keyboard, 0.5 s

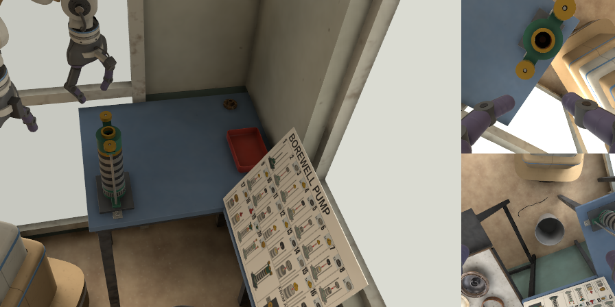R -290 637 524, 0 100 0, 18 0 98, 126, tips 0 -74 146, 0 74 147. L -226 751 822, 1 100 0, -64 0 -76, 44, tips 0 31 146, 0 -30 147. Base. Camera 1080, 8 75 66, 99 -11 0

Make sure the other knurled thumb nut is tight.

L> a6 r10 s2
